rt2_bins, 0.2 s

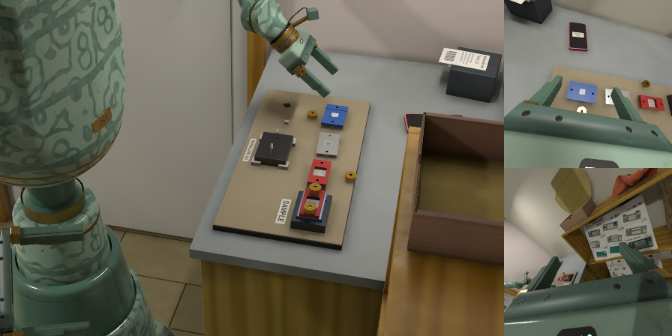R 407 -446 384, 80 60 -10, 52 -76 -37, 110. L 402 512 122, 75 11 -65, 15 -99 1, 91. Base. Camera 860 -967 1071, -31 72 -62, 92 40 1

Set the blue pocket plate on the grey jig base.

0 128 128 128 128 128 128 0 131 129 112 128 128 129 54 128 128 128
